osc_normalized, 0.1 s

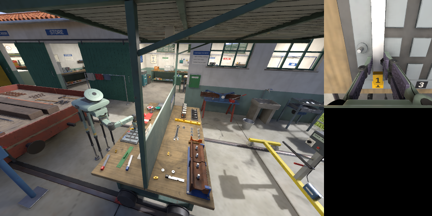R 685 232 39, 0 -1 -100, 27 -96 1, 26. Base. Camera 1770 -853 1190, -42 78 -45, 87 48 2

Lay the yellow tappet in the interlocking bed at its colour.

[0.002, -0.001, -0.014, -0.002, 0.007, 0.000, 0.40, 0.000, 0.000, 0.000]
